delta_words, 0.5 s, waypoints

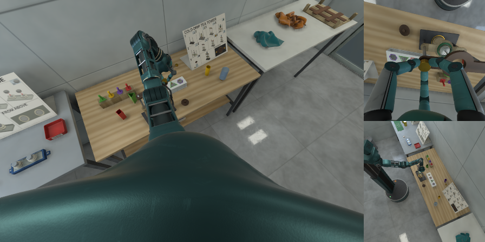R -98 591 538, 0 100 0, -98 0 -21, 22, tips 0 -19 152, 17 10 152, -17 10 152. Base. Camera 883, 0 90 43, 100 0 0

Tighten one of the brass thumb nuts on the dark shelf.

R right 0 cw 14 open 4t500497500i502501500m498502500 B500500500
